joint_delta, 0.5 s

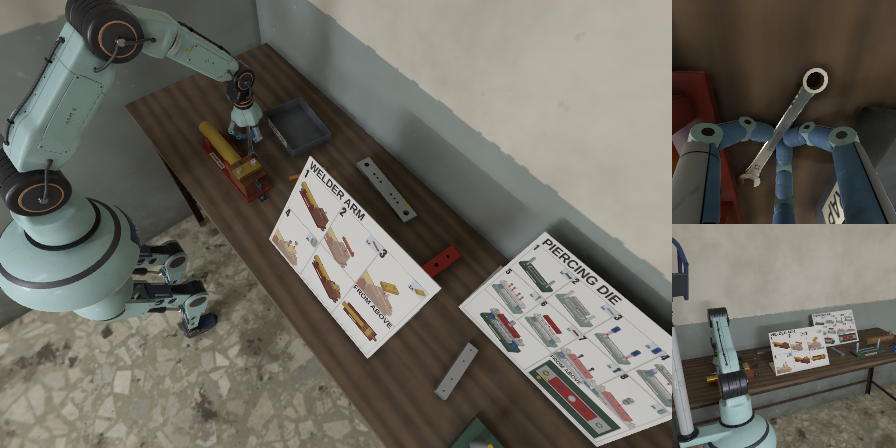R joints -8 37 94 -3 40 34, 516 70 0, 2 -1 -100, 91 -41 2, 9, tips 0 -21 133, 7 4 134, -7 4 134. Torso joints 262. Base. Camera 213 -737 930, 32 36 -88, 81 -59 6

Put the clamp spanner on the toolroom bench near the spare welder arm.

R500483499503522500491t500507498i495497495m505497495 B500500500
